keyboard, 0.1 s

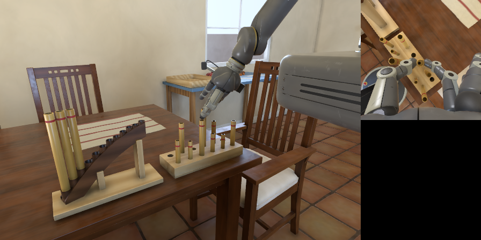R 84 227 765, -52 85 9, 16 0 99, 14, tips 0 -21 176, 30 123 158, 0 16 178, -30 122 159. Camera 402, -1 32 95, 100 3 0

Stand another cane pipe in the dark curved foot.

> r10 x14 ring 0 -3 1
